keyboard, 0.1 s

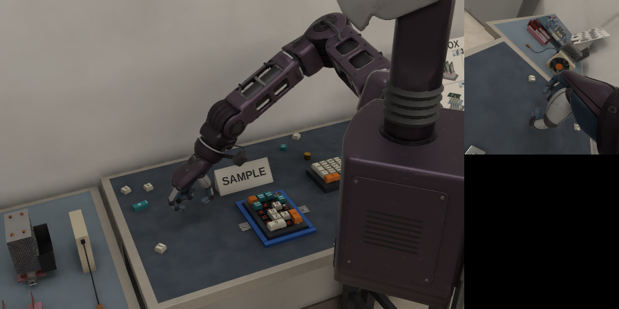R -110 694 929, 3 100 2, -93 4 -37, 19, tips 14 17 91, 14 62 92, 6 36 62, -8 34 55, -18 33 50. Base. Camera 758, -2 52 85, 100 4 0

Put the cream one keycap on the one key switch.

> a10 s8 e8
